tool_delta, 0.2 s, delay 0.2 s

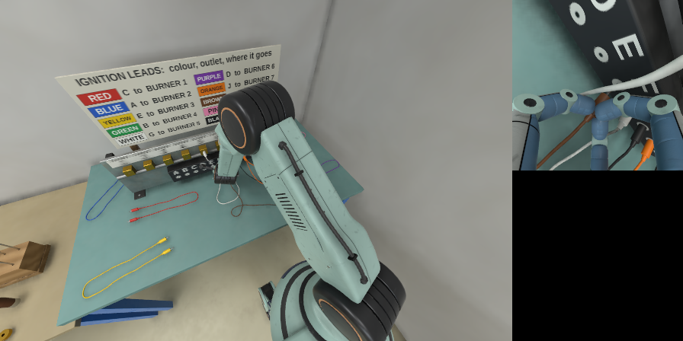R -167 664 533, -23 71 66, 67 -37 64, 5, tips 0 -12 133, 5 3 128, -11 9 134. Base. Camera 1547, 0 78 62, 100 0 0

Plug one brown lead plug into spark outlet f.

R500502502487494501495t500506496i500500501m507494494
